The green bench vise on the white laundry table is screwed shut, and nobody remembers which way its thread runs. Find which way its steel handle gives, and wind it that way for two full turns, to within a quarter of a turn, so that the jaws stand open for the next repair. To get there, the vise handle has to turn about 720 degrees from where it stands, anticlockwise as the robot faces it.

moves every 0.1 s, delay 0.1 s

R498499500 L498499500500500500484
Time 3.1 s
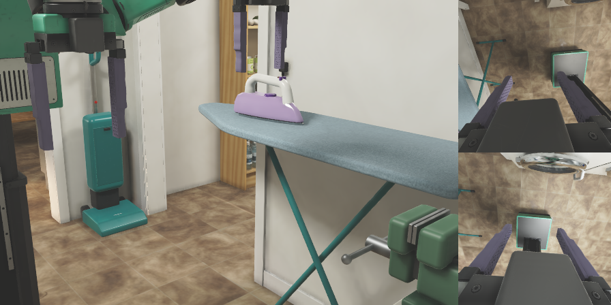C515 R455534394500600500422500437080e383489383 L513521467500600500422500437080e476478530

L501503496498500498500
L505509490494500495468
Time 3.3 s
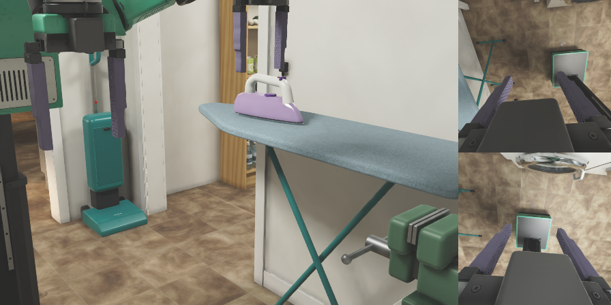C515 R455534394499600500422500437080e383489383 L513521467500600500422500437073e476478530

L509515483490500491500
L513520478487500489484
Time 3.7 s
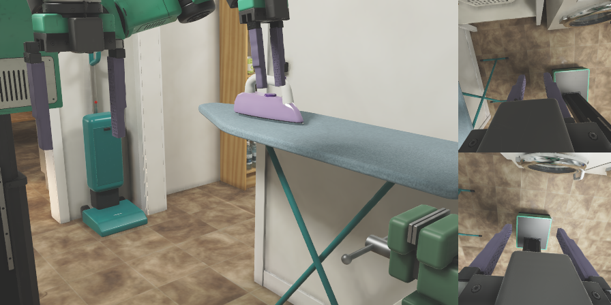C515 R455534394500600500422500437080e383489383 L519529458515597482422500437032e480496532

L509518477488500490484e506569487
L510520478488500489500
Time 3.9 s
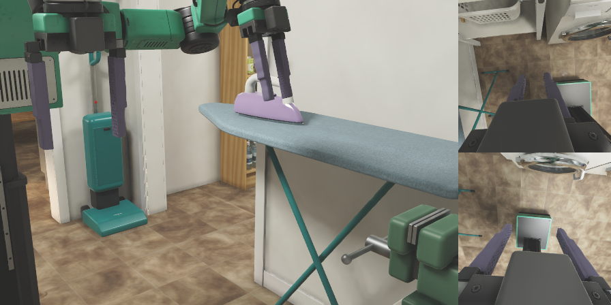C515 R455534394499600500422500437080e383489383 L521533453522594473422500437016e481512529

L511522476486500487484
L513522475485499487500
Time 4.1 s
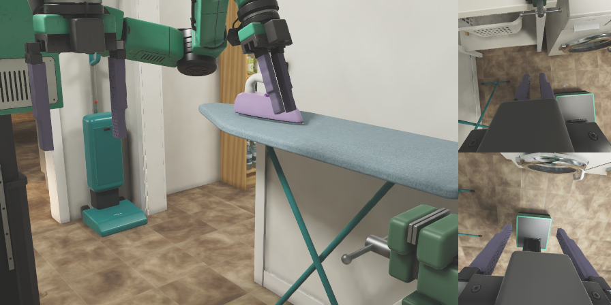C515 R455534394499600500422500437080e383489383 L524538447530588463422500437000e479522529

L514521475485499487500
L514520474485500486500
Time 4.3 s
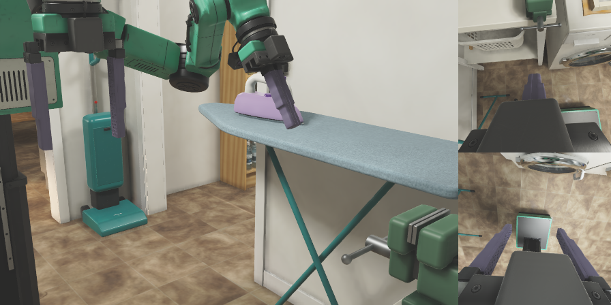C515 R455534394500600500422500437080e383489383 L526542443536583456423500437000e477526528

L514520474485500486500
L515519474485500487500
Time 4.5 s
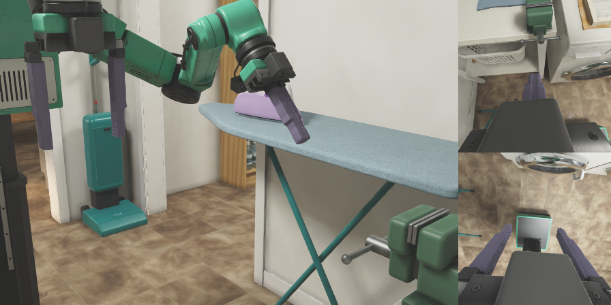C515 R455534394499600500422500437080e383489383 L530548436545571446423501436000e471536529

L516518473485500487500
L516517473485500486500
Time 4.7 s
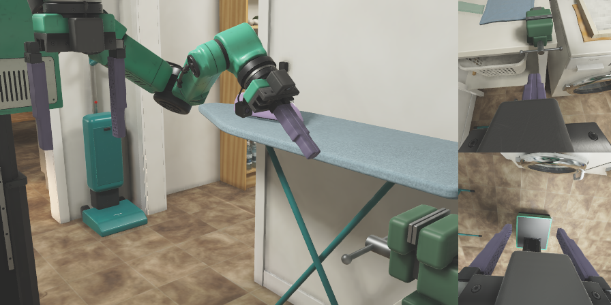C515 R455534394499600500422500437080e383489383 L533551432550563440423500436000e470538528

L517515473485500486500
L516512475487500488500
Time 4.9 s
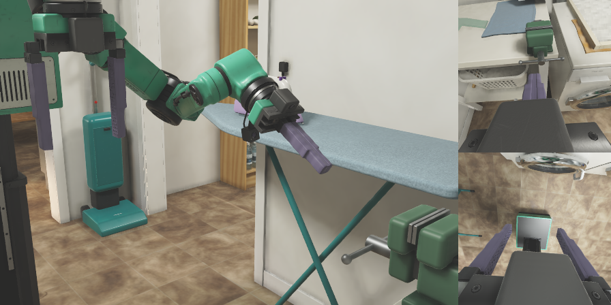C515 R455534394500600500422500437080e383489383 L538555425557548433423501436000e464547524

L514508479489500490500
L510505485491500492500
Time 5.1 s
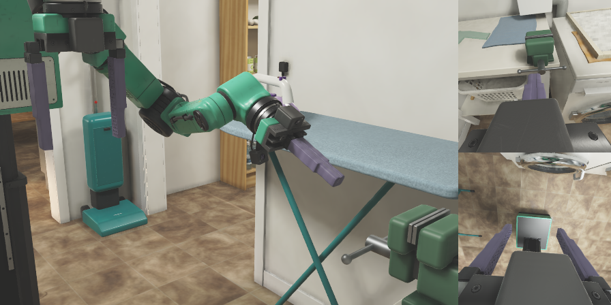C515 R455534394499600500422500437080e383489383 L541557421559540430423501436000e463549522

L506502490494500495500
L502500495497500497500
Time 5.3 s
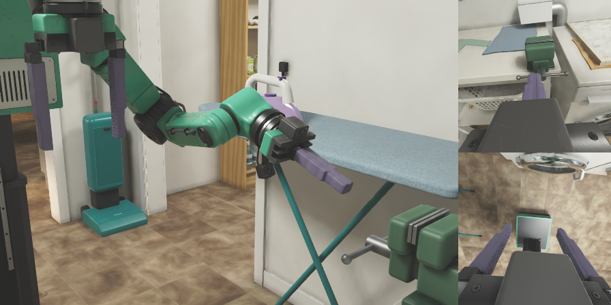C515 R455534394499600500422500437080e383489383 L543558418561533428423501436000e460553518

hold
L499499501
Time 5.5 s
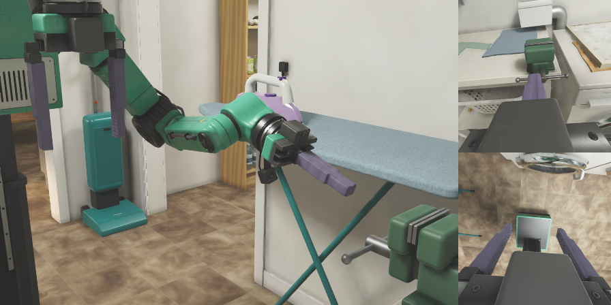C515 R455534394499600500422500437080e383489383 L543558417561531427423502436000e460554516

hold
hold
hold
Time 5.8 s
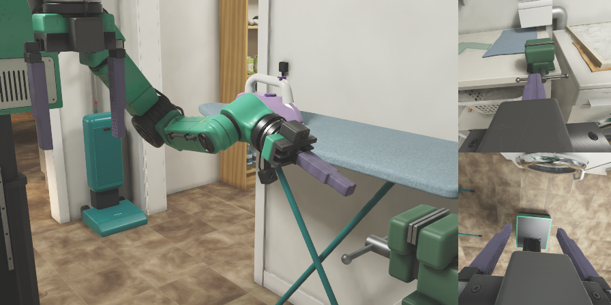C515 R455534394499600500422500437080e383489383 L543558417561531427423502436000e459554516

L498498500
hold
hold
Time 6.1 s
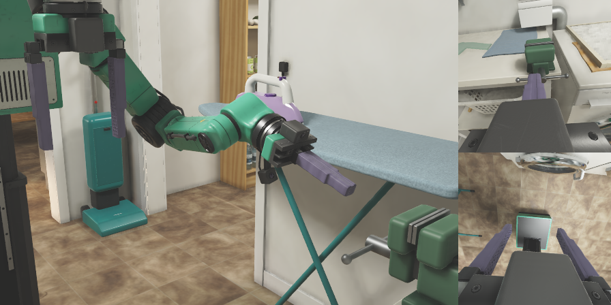C515 R455534394499600500422500437080e383489383 L543558417561531427423502436000e459554516

L498498501
hold
hold
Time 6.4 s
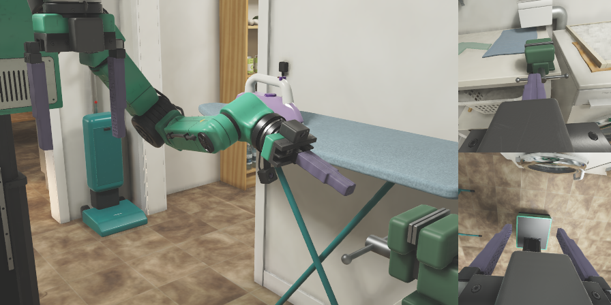C515 R455534394499600500422500437080e383489383 L543558417561531427423502436000e459554516

L505501492
L513503484
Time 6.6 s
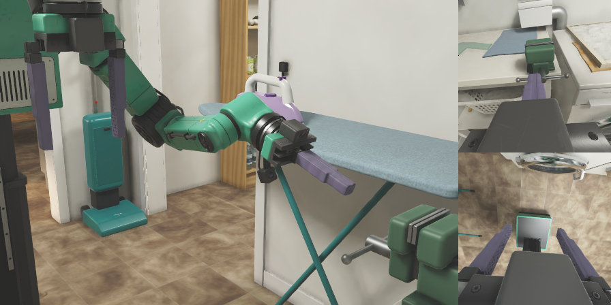C515 R455534394499600500422500437080e383489383 L543558417561531427423502436000e460554515

L520507478
L522510477
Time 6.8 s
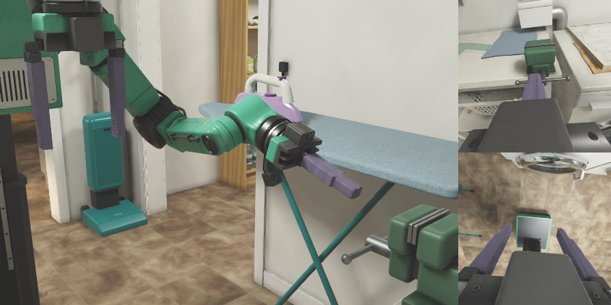C515 R455534394500600500422500437080e383489383 L546559414561530427423501436000e461554512

L522511483
L519512491
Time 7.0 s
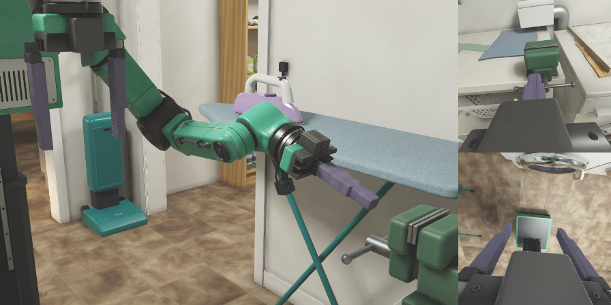C515 R455534394499600500422500437080e383489383 L551561409561531427423502436000e464553506

L515512499
R498499501 L511512503
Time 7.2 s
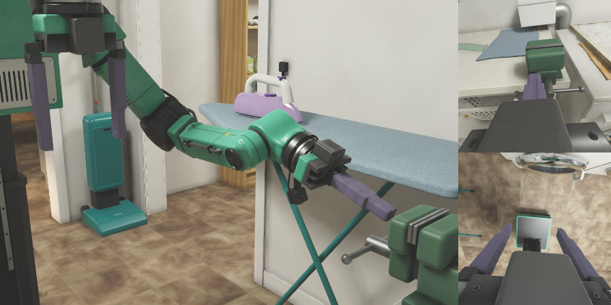C515 R455534394499600500422500437080e383489383 L556564406561531427423502436000e467552502

L508513505
L505514505
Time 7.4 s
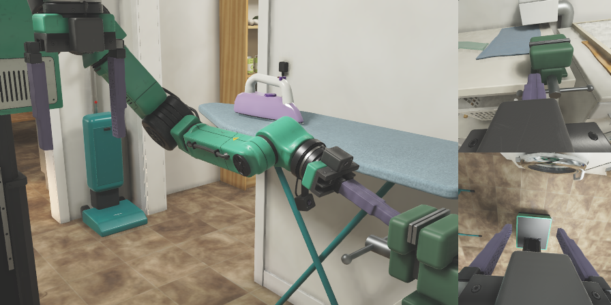C515 R455534394500600500422500437080e383489383 L559568407561531427423501436000e468551501

L502516504
L499518502
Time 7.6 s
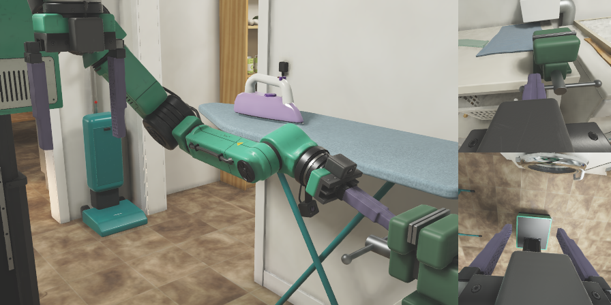C515 R455534394500600500422500437080e383489383 L560571408561530427423502436000e468551501

L494523498
L490526495
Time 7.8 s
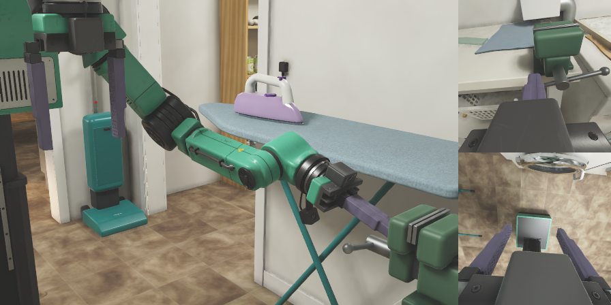C515 R455534394500600500422500437080e383489383 L560575408561530427423502436000e467552499

L484524489
L478519484
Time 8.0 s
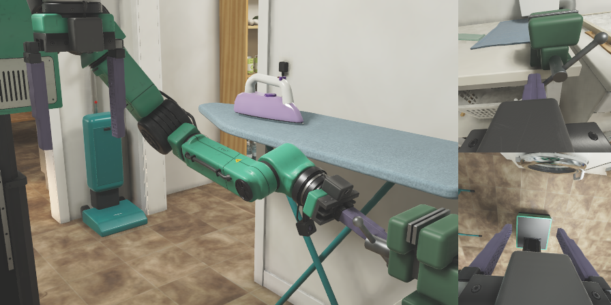C515 R455534394500600500422500437080e383489383 L559579407561530427423502436000e465553498

L473509480
L472498478
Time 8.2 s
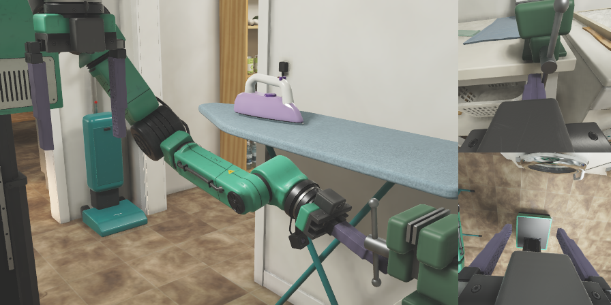C515 R455534394499600500422500437080e383489383 L555583404561530427423501436000e461556494

L474487479
L478477483
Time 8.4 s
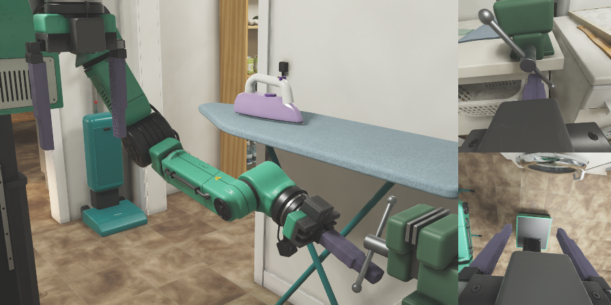C515 R455534394499600500422500437080e383489383 L548583399562531427423502436000e455559490

L485469489
L493465496
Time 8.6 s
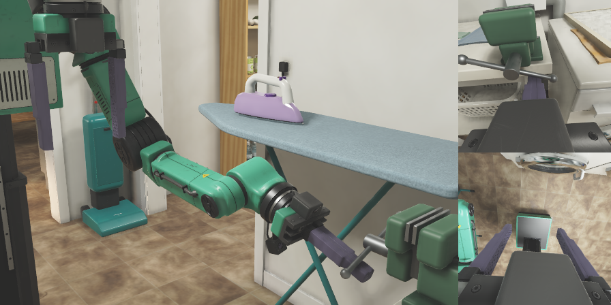C515 R455534394499600500422500437080e383489383 L544578396562531428423502436000e453560490

L502464503
L510466510
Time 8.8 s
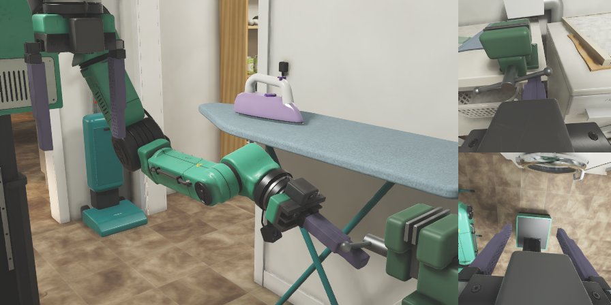C515 R455534394499600500422500437080e383489383 L543572395561531428423501436000e455559491

L517473517
L521483521
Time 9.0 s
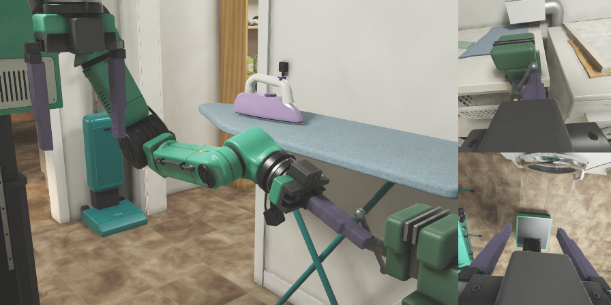C515 R455534394499600500422500437080e383489383 L545567397561531427423501436000e457558492

L523495523
L523506524
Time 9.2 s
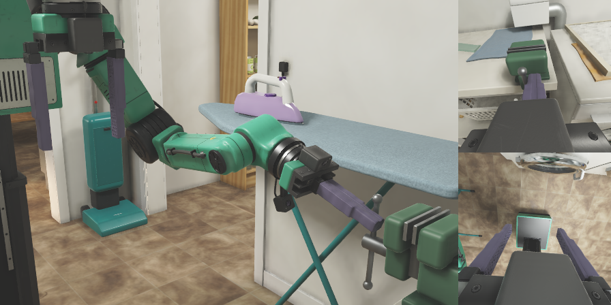C515 R455534394500600500422500437080e383489383 L550564401561531427423501436000e461556496

L520517521
L514526516
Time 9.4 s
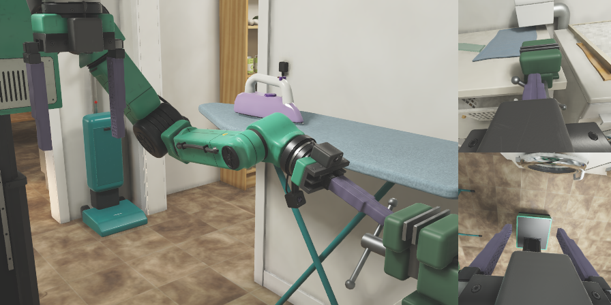C515 R455534394500600500422500437080e383489383 L556565406561530427423501436000e465553500

L505532509
L497534501
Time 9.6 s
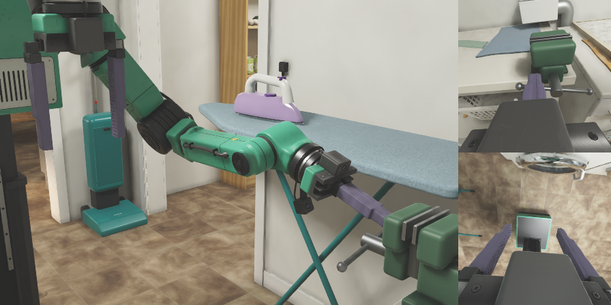C515 R455534394500600500422500437080e383489383 L558570409561530427423501436000e465553501

L488532493
L481526487
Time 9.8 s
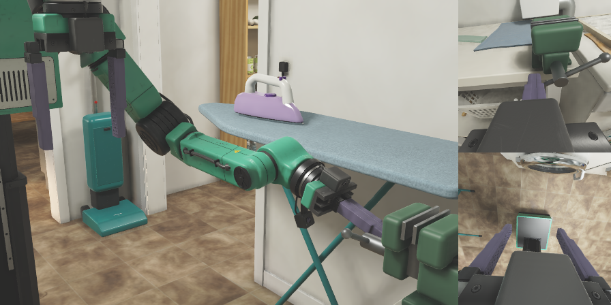C515 R455534394500600500422500437080e383489383 L558577409561530427423501436000e464554499

L475517482
L472507479
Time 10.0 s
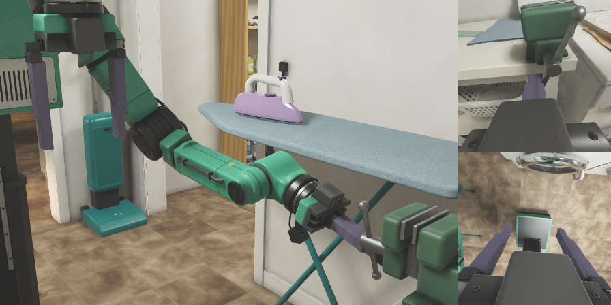C515 R455534394499600500422500437080e383489383 L554583406562530427423502436000e458558494

L472494478
L474484480
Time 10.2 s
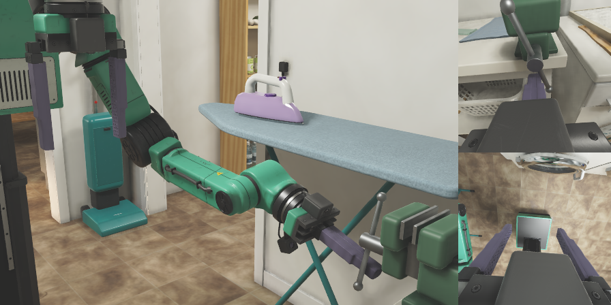C515 R455534394499600500422500437080e383489383 L548584402562530427424502436000e453560491

L480474484
L488467491
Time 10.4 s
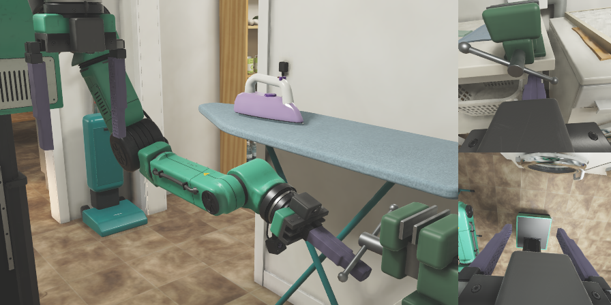C515 R455534394499600500422500437080e383489383 L544580398562531427423502436000e451561489

L497464499
L505465506
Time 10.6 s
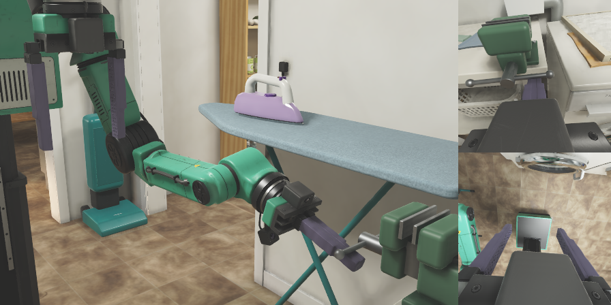C515 R455534394499600500422500437080e383489383 L542575397562531428423502436000e451561489

L512470512
L518477518
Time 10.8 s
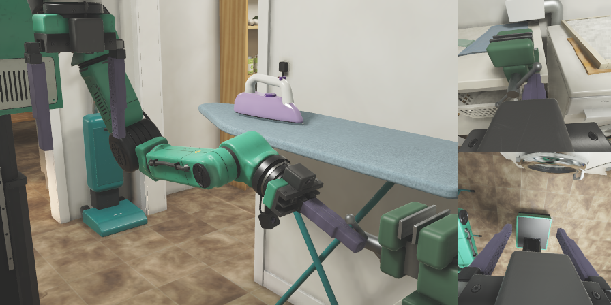C515 R455534394499600500422500437080e383489383 L543569398561531428423501436000e453560491

L522488522
L524499524
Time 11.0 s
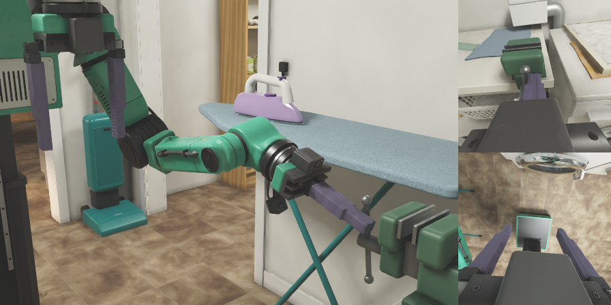C515 R455534394500600500422500437080e383489383 L548563402561531427423502436000e459558496

L521508522
L516514518
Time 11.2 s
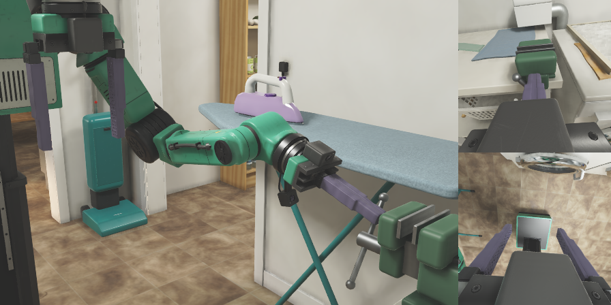C515 R455534394500600500422500437080e383489383 L552564405561531427423501436000e460557498

L510515512
L505513507
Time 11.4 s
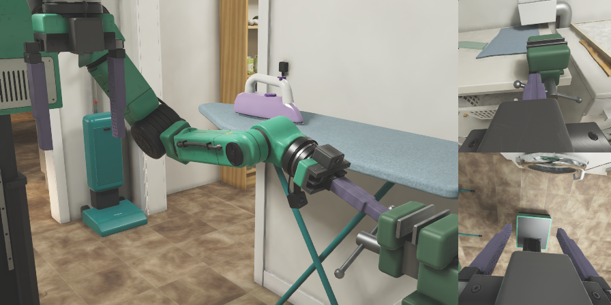C515 R455534394500600500422500437080e383489383 L557567410561530427423501436000e463555501

L501508504
hold
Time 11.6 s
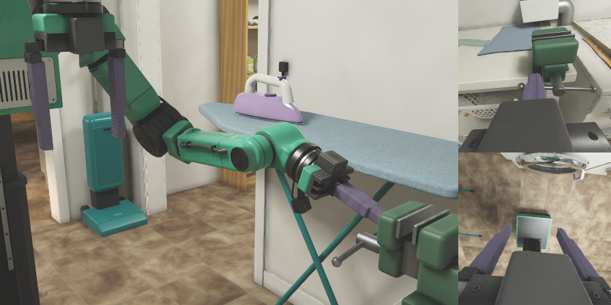C515 R455534394500600500422500437080e383489383 L558570411561530427423501436000e463555501

hold
hold
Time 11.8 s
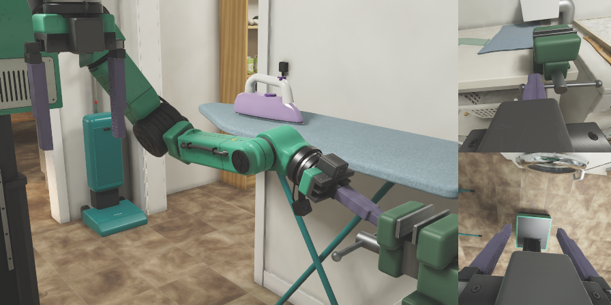C515 R455534394499600500422500437080e383489383 L558570411561530427423502436000e463555501

L491494508
L483489516
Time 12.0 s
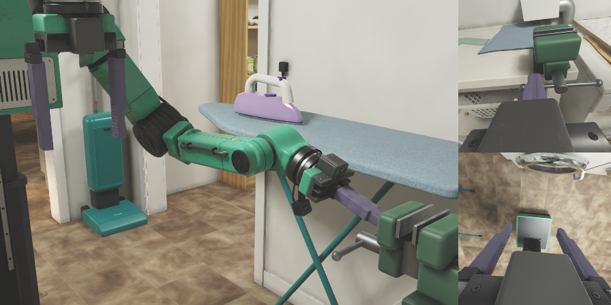C515 R455534394499600500422500437080e383489383 L558570411561530427423502436000e463555501

L476483524
L471481531500500500540
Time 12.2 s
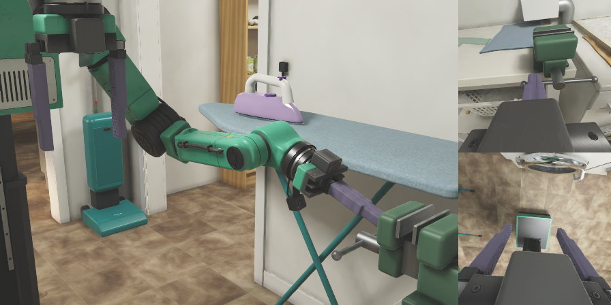C515 R455534394499600500422500437080e383489383 L553568416561531427423502436000e459557508

L469481533500500500540
L470483531500501500540
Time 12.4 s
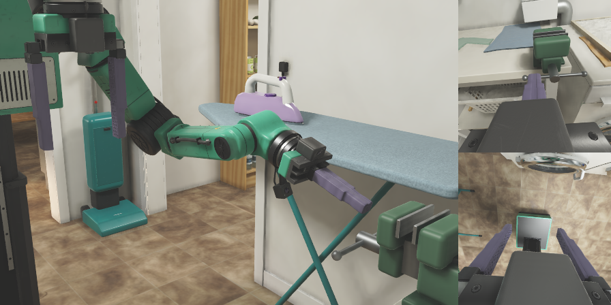C515 R455534394499600500422500437080e383489383 L547564423562531428423502436012e454557517

L476487525500501500540
L482490519500500500540
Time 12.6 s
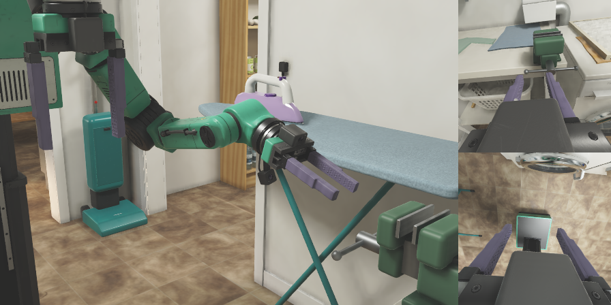C515 R455534394499600500422500437080e383489383 L541561429561531427423502436054e450556523

L489493512
L493496506
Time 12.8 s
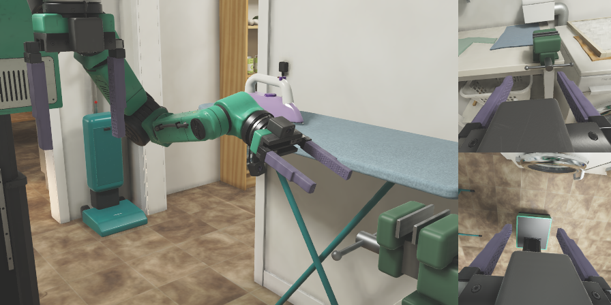C515 R455534394499600500422500437080e383489383 L539559432561531427423502436080e449555525

L496498503
hold
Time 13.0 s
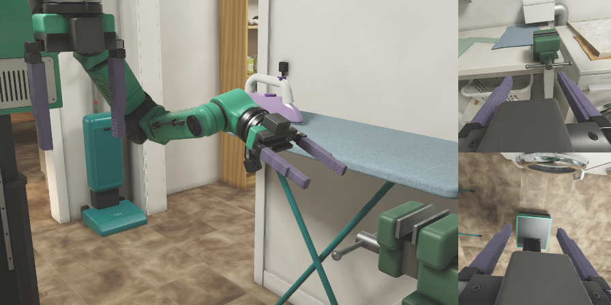C515 R455534394499600500422500437080e383489383 L537559434561531428423502436080e448555527

hold
hold
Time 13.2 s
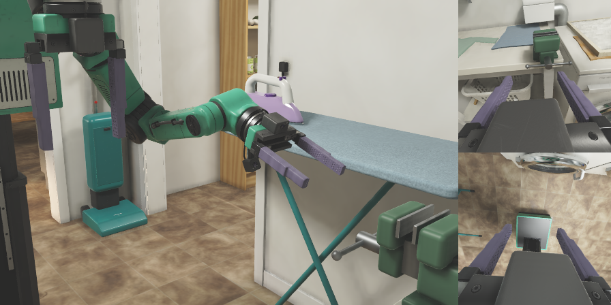C515 R455534394499600500422500437080e383489383 L537558434561531427423502436080e447555527

hold
hold
